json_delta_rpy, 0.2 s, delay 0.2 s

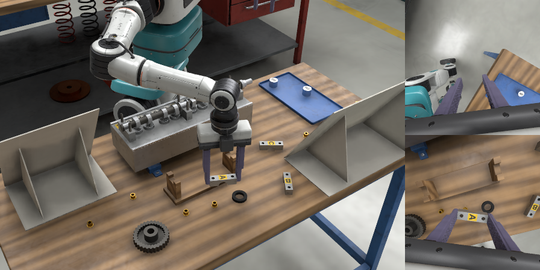R 430 -537 92, 1 -1 -100, 87 49 0, 71. L 320 240 226, 0 0 -100, 100 1 0, 50. Base. Camera 717 -1449 995, -28 73 -62, 94 35 0

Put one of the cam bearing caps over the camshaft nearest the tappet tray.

{"right": {"position": {"x": -11.6, "y": 50.4, "z": 18.6}, "rotation": {"roll": 0.0, "pitch": -0.2, "yaw": -10.0}, "grip": 0.48}}
